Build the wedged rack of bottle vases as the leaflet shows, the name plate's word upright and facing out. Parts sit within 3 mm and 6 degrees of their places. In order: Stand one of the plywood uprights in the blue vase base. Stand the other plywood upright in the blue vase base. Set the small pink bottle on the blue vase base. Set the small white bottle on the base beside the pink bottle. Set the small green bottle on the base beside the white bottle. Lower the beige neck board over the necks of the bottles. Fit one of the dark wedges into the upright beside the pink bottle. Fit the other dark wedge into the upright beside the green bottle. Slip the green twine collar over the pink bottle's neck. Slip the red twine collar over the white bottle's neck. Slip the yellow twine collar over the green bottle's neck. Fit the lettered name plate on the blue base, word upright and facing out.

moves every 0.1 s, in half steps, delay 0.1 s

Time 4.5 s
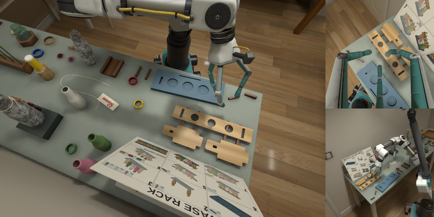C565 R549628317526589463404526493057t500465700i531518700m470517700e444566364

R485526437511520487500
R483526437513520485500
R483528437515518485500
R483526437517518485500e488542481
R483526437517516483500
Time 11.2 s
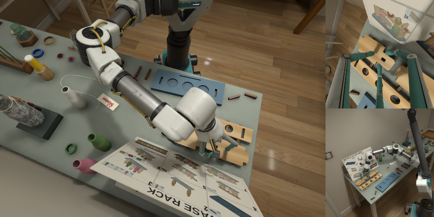C565 R548653283541590485416543532041t500474700i524513700m476513700e450591350

R512380501508500529500
R512378501510500531500i490498497m511498498
R512388521508500527500
R508408554508498521500i489499497
R503438588505496516500
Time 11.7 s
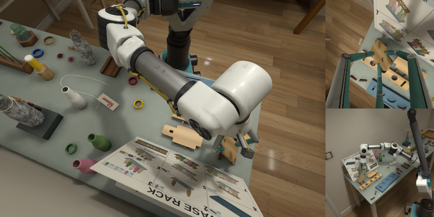C565 R549630285521597492409523534041t500474700i524513699m476513700e471577352

R501466610m512497497e458458523
R500488624500496504500i488499497
R498496631500496500500m513497497
R500498632500496500500
R500498630502496500500
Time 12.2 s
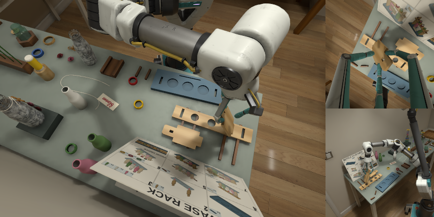C565 R549624310516598493407518531041t500474700i524513699m476513700e459569358

R500498632502494500500i487498498m514498497e456482521
R500500632502494500500e462480523
R502498624
R501498610502496500500i486498497m514497497
R500498582m515497497
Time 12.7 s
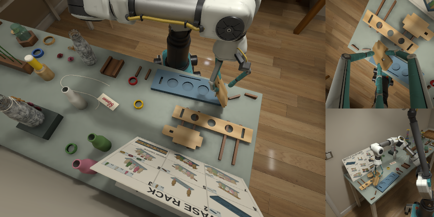C565 R548624337517598493406518528041t500474700i524513700m476513700e450564363

R500500546
Ri485498496m515498496
hold
hold
Ri484498496m516498496
